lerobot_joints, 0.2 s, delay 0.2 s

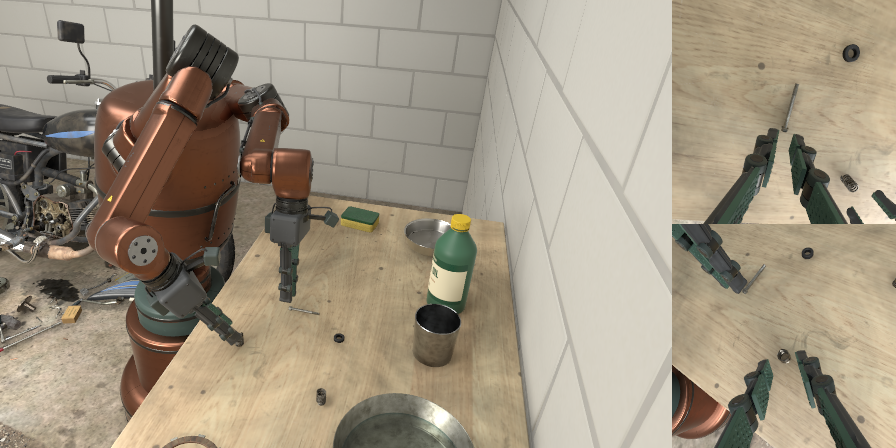R joints 140 43 122 119 68 75 20, 439 -543 56, 35 36 -86, 71 -71 0, 33. L joints 127 -15 -83 36 119 -78 75, 515 -393 48, 0 -18 -98, 0 -98 18, 18. Torso joints 288. Camera 782 -1191 713, -18 84 -51, 97 23 3
{"right_j1.pos": 140.1, "right_j2.pos": 43.1, "right_j3.pos": 121.8, "right_j4.pos": 118.6, "right_j5.pos": 67.7, "right_j6.pos": 75.3, "right_j7.pos": 20.5, "right_grip.pos": 24, "left_j1.pos": 127.0, "left_j2.pos": -15.4, "left_j3.pos": -83.1, "left_j4.pos": 36.3, "left_j5.pos": 119.3, "left_j6.pos": -77.6, "left_j7.pos": 75.5, "left_grip.pos": 13, "t1.pos": 287.8}

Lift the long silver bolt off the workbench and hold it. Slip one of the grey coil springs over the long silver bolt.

{"right_j1.pos": 138.3, "right_j2.pos": 42.9, "right_j3.pos": 125.5, "right_j4.pos": 119.9, "right_j5.pos": 70.7, "right_j6.pos": 72.7, "right_j7.pos": 19.1, "right_grip.pos": 24, "left_j1.pos": 125.1, "left_j2.pos": -17.2, "left_j3.pos": -83.7, "left_j4.pos": 35.1, "left_j5.pos": 117.7, "left_j6.pos": -76.3, "left_j7.pos": 75.4, "left_grip.pos": 13, "t1.pos": 287.8}
